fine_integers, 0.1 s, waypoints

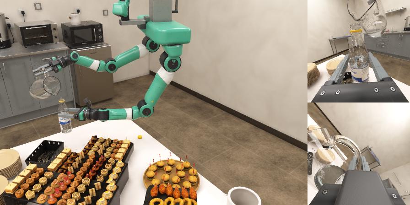R 718 -70 478, 89 42 -19, 43 -58 70, 15. L 594 76 278, 90 -43 -4, -43 -90 -1, 60. Base. Camera 447 1466 994, -24 -86 -45, -96 27 1
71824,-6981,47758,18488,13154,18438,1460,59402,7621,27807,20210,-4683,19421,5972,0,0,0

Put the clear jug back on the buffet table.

70720,-7759,45203,20727,10607,18878,11,54307,9608,28031,20176,-4673,19461,5769,-6,1,0
